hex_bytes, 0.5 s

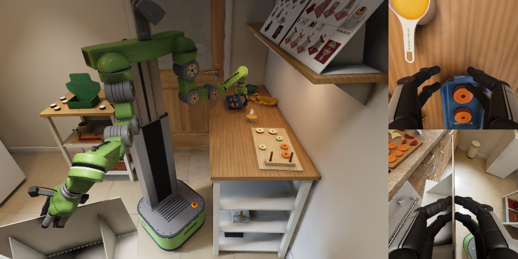R -458 538 370, -69 72 -5, -28 -20 94, 0, tips 18 -6 145, 18 7 145, -18 8 145, -18 -5 145. L 314 740 1445, 0 100 1, -99 0 10, 50, tips 18 33 146, 18 -33 146, -18 -33 146, -18 34 146. Base. Camera 1662, -3 55 83, 100 5 0

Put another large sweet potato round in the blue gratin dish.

803805802800800800FFF800800800800800800800800800800800800D5E5E679480A81086D97D8108008018007FF80180080C80D8007F380D800800800
